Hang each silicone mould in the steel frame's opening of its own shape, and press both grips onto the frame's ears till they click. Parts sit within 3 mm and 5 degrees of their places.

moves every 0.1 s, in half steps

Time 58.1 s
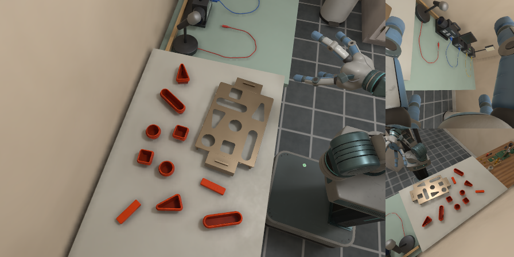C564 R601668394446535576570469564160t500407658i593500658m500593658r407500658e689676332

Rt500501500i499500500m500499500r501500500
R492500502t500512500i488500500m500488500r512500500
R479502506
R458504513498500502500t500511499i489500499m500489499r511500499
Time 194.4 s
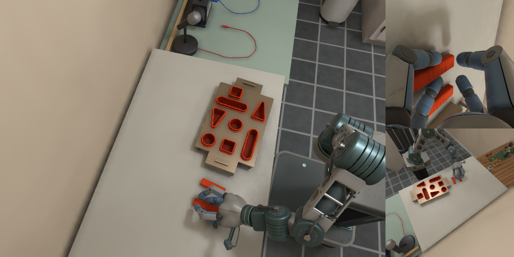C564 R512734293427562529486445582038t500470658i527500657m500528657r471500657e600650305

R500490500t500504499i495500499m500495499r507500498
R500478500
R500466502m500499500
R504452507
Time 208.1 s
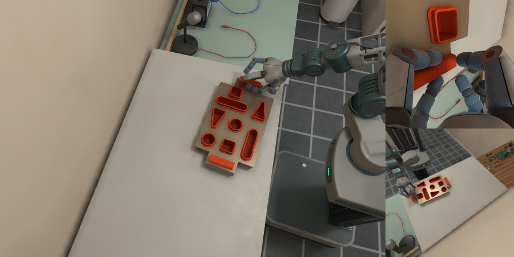C564 R558722413434570526482451586037t500470658i527500656m500526657r472500658e657633381

R500508500r504498499
R500506500r504498499
Rt500502499m500501500r504499498
Rr504499498
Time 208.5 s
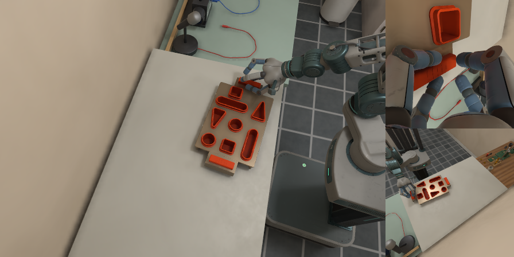C564 R558724413434570526483451586037t500470658i527500656m500526657r472500658e656633382

R500500500i501500500r504499498
Rt500504499i498500499m500498499r506498498
Rt500506498i496500498m500496498r509498497
R500502500t500511496i489500495m500489495r516498493
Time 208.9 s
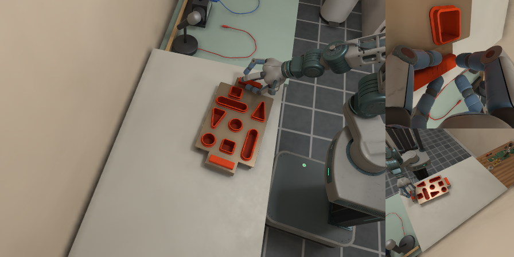C564 R558724413434570526483451586035t500470657i524500655m500524655r473500658e656633382

Rt500516493i482500491m500482491r524498488
R500502500t500516493i484500492m500484492r525498488
R500504500i490500495m500490495r524498488
R500506500i497500499m500497499r524498489
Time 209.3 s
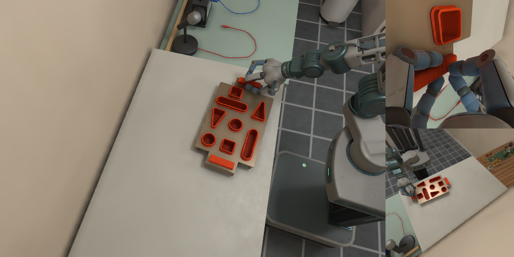C564 R558724413434570526483451586020t500472657i511500649m500511649r474500657e655633382

R500510500r523498489
R500516500r523498489
R500520500r523498489
R500524500m500497498r523498488
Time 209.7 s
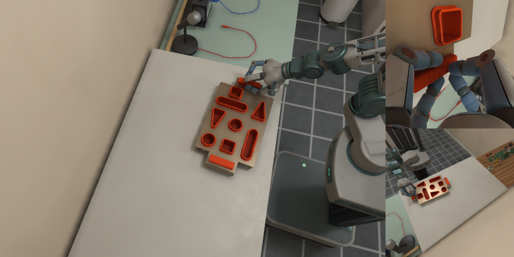C564 R558725413433569527483451585020t500472656i511500649m500511650r474500657e654633382

R500526500r523498489
R498502500500500500500
R500500500500500498500
hold
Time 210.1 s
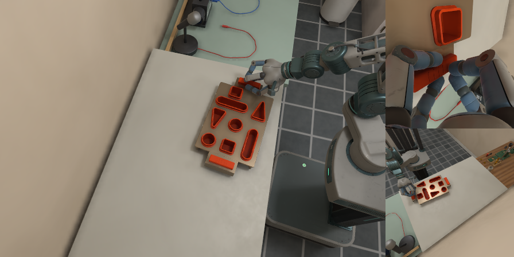C564 R558725413433570526483451586020t500472656i511500649m500511649r474500657e655633382

hold
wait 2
R498500500t500512495m500498499r519500491
R498494500t500505498i499500499m500499499r508500497
R498482500t500499500i501500500m500501500r499500500
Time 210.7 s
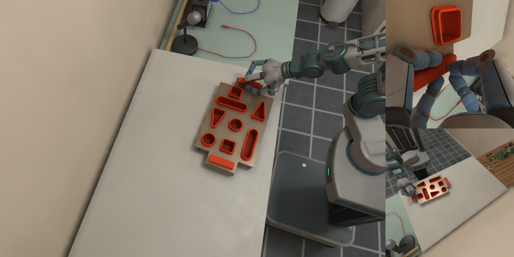C564 R558724413434570526483451586022t500471657i511500649m500511649r473500657e655633382

R498470500t500497500i503500500m500503500r497500500
R500450500t500496500i505500501m500505501r496500500
R502436500500502498500t500494500i515500504m500514504r493500499
R504420499t500496501i517500506m500517506r494500500
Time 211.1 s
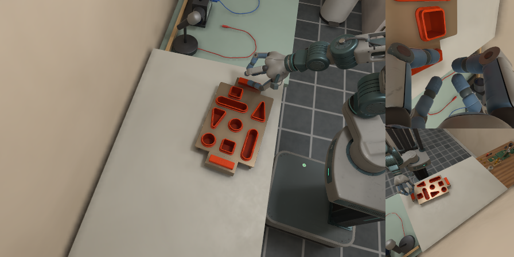C564 R558713413434570527483451586036t500465657i521500652m500521652r467500657e661633380

R508408498500504500500i516500506m500516506e548500496
R517404494500508500500i511500504m500511504
R529412492502514500500m500507502r499500500
R534446487502518498500i504500501
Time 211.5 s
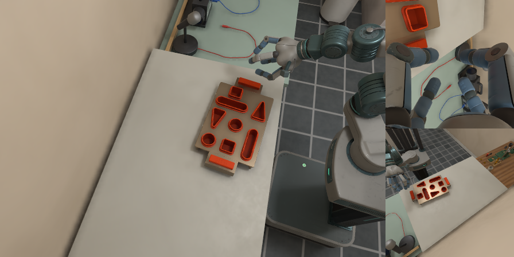C564 R562694412436570532489451586051t500464658i534500657m500534657r465500657e672633379

R540480486502522498500
R536498488504518497500
R525502493504512499500
R512502498502508500500
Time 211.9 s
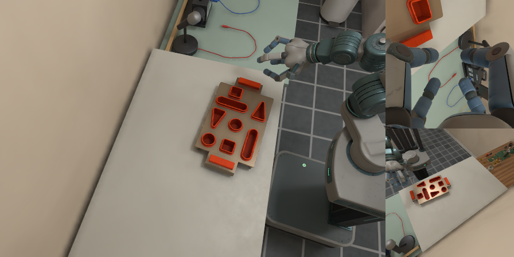C564 R569692410440570540499449586052t500464658i535500657m500535657r465500657e677635382

hold
hold
hold
hold
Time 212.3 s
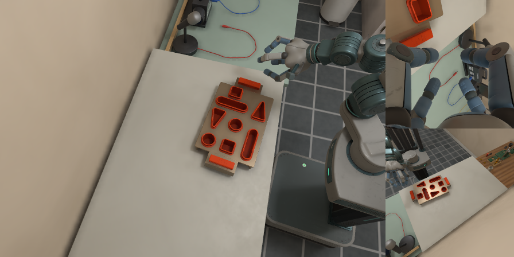C564 R569693410441570541499449586052t500464658i535500657m500535657r465500657e677635382

hold
hold
hold
hold
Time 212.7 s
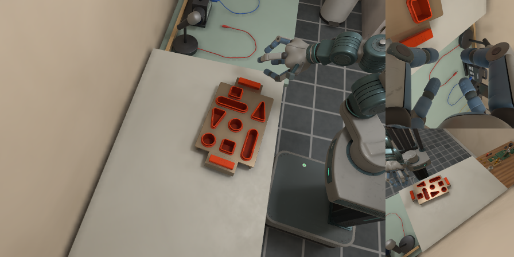C564 R569693410441570541499449586052t500464658i535500657m500535657r465500657e677635382

hold
